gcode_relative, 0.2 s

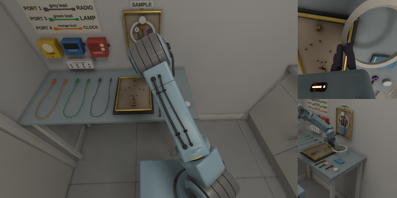R 671 147 75, 36 12 -93, 33 -94 1, 11. Camera 16 181 671, 62 -3 -78, -5 -100 0

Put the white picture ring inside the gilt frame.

G91 G1 X-19.2 Y38.5 Z0.6 A0.0 B0.0 C0.0 S0.4
